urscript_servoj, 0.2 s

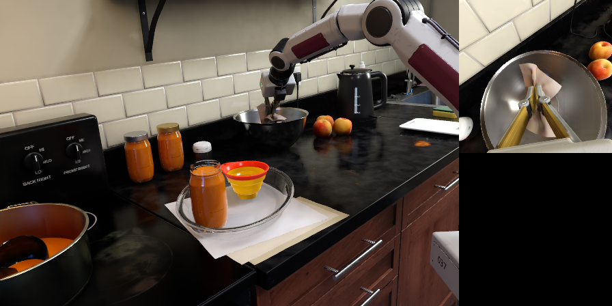R joints 52 44 65 -32 35 -133, 453 -681 136, 15 -68 -72, -98 -21 0, 2. Camera 509 653 409, 7 -95 -30, -100 -5 -7
servoj([0.8993, 0.7600, 1.1298, -0.5592, 0.6133, -2.3265])
rq_move(251)

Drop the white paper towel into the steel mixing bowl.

servoj([0.8979, 0.7576, 1.1409, -0.5694, 0.6035, -2.3139])
rq_move(245)
